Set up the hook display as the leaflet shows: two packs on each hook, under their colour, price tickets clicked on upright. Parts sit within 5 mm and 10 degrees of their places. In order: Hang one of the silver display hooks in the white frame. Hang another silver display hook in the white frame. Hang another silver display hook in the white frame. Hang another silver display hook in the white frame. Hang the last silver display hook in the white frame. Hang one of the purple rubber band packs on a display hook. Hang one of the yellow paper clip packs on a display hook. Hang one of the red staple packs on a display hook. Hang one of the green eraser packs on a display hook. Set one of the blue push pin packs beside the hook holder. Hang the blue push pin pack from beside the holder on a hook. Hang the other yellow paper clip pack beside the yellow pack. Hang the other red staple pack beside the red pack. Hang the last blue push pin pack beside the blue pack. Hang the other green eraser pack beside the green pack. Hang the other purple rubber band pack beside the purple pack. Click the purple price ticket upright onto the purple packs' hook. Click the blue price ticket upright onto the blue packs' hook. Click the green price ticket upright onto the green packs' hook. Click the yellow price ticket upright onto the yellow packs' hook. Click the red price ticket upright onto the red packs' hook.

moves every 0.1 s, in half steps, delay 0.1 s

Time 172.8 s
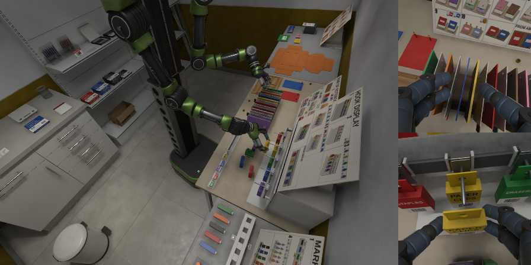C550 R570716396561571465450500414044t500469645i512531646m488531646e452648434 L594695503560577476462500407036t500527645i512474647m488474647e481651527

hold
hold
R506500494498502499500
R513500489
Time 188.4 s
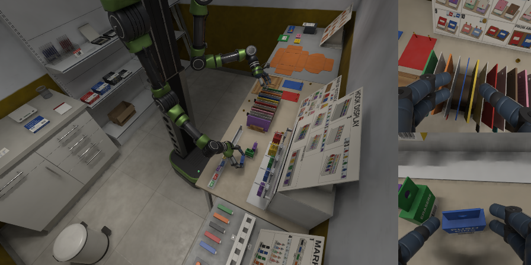C550 R535736385567571476466500406063t500459645i512540647m488539647e439651433 L594695503560577476462500407036t500527645i512474647m488474647e481651527

hold
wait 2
Rt500504500i500496500m500496500
Rt500505500i500495500m500495500
Ri500495500m500495500
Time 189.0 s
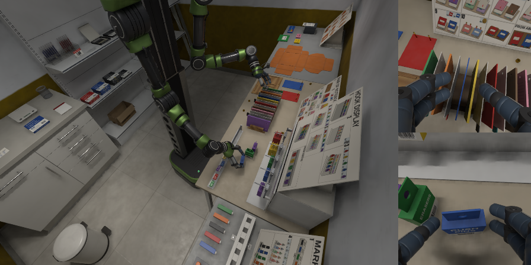C550 R535736385567571476466500406062t500460645i512540647m488539647e439650433 L594695503560577476462500407036t500527645i512474647m488474647e481651527

Rt500505500i500495500m500495500
Rt500505500i500495500m500495500
Ri500495500m500495500
Rt500504500i500495500m500495500
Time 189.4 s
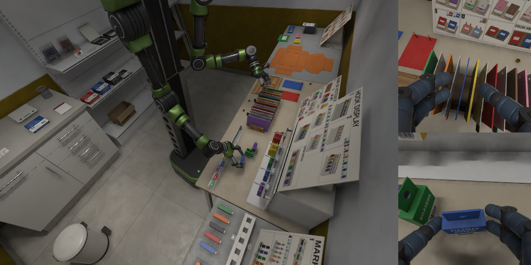C550 R535736385567570476466500406050t500466645i512534647m488533647e439650433 L594695503560577476462500407036t500527645i512474647m488474647e481651527

Rt500499500i500495500m500499500
Rt500504499i500497499m500497499
Rt500510498i500493498m500493498
Rt500517496i500490497m500488497
Rt500517496i500489497
R499496502t500517496i500488497m500487497
